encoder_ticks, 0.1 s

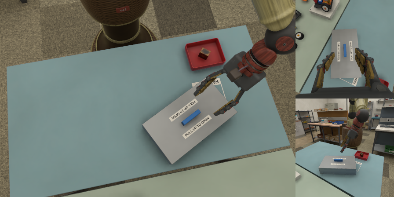R joints -25 35 33 56 -35 63 -68, 738 170 220, 18 -48 -86, -94 -35 0, 75. Torso joints 304. Camera 873 -80 914, -27 8 -96, 28 96 1
1768,2446,2426,2686,1650,2759,1279,75,304

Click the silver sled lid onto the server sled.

done
